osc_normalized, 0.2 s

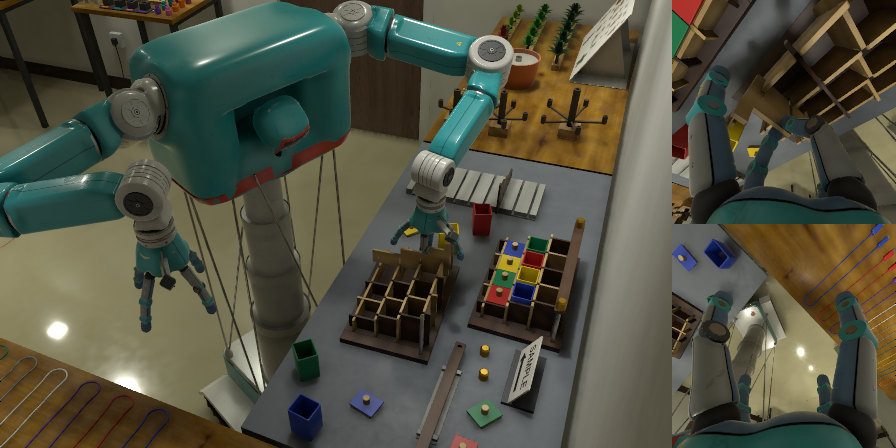R 328 -384 330, -1 -1 -100, -91 -41 1, 126, tips 0 -73 123, 72 0 123, 0 72 123, -72 0 123. L 388 169 136, -5 2 -100, 47 -88 -4, 0, tips 0 4 121, 75 0 122, 0 -7 122, -76 0 122. Base. Camera 1079 -621 1045, -62 48 -62, 65 76 -5

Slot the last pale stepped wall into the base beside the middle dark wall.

[0.000, 0.000, 0.000, 0.000, 0.000, 0.000, -1.00, 0.000, 0.000, 0.000, 0.000, 0.000, 0.000, 0.000, 0.000, 0.000, 0.000, 0.000, 0.000, -0.002, -0.003, -0.028, -0.001, 0.006, 0.000, 1.00, 0.000, 0.000, 0.000, 0.000, 0.000, 0.000, 0.000, 0.000, 0.000, 0.000, 0.000, 0.000, 0.000, 0.000, 0.000]
